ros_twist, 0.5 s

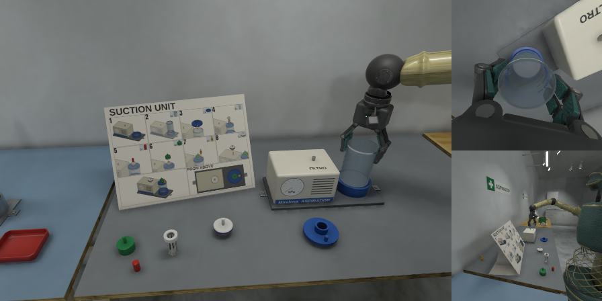R 752 26 148, 0 0 -100, 63 78 0, 82. Base. Camera 30 380 597, 84 5 -54, 5 -100 -1

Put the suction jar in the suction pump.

twist: {linear: {x: -0.001, y: 0.001, z: -0.059}, angular: {x: 0.00, y: 0.00, z: 0.00}}
gripper: {position: 0.077}
cmd_vel: {linear: {x: 0.000, y: 0.000}, angular: {z: 0.000}}
